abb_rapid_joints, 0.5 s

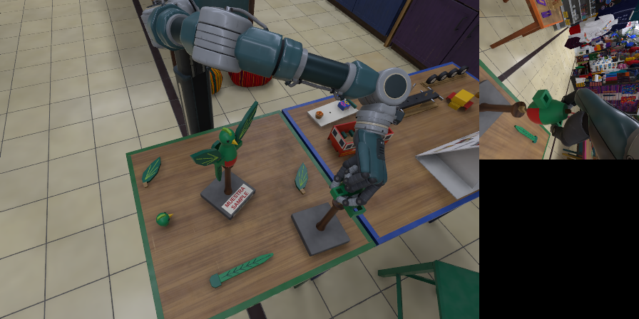R joints 111 11 -122 62 -107 90 -122, 693 -152 273, -20 -53 -82, 92 -38 3, 16, tips 15 32 124, 23 63 125, 7 63 125, -10 43 56, -22 42 51. Torso joints 706. Base. Camera 730 -495 748, -41 40 -81, 67 74 3
MoveAbsJ [111.4,11.2,-121.6,62.2,-107.3,89.6,-121.8], vmax, fine, tool0;
g_MoveTo 16.1;
Set_thumb [14.9,31.6,123.9];
Set_index [23.3,62.7,125.1];
Set_middle [6.8,62.8,124.9];
Set_ring [-10.0,43.4,55.6];
Set_little [-21.9,41.8,50.5];
Set_torso [705.7];
Set_base [0.0,0.0,0.0];

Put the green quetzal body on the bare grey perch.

MoveAbsJ [111.3,11.9,-121.4,63.8,-107.6,88.7,-120.3], vmax, fine, tool0;
g_MoveTo 1.4;
Set_thumb [17.3,58.4,113.0];
Set_index [22.0,49.2,120.3];
Set_middle [5.4,50.3,119.2];
Set_ring [-10.3,42.8,55.9];
Set_little [-21.5,41.9,50.5];
